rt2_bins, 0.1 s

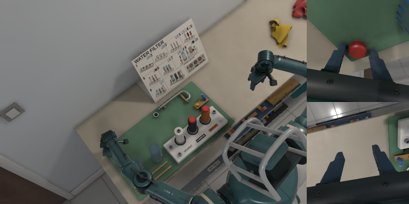R 361 -360 1063, 0 0 -100, 0 100 0, 54. L 663 389 848, 17 17 -97, -71 71 0, 46. Base. Camera -39 374 2393, 44 -20 -88, -62 -78 -13

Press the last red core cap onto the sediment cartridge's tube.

0 128 128 128 128 128 128 129 128 128 128 128 128 128 147 128 128 128
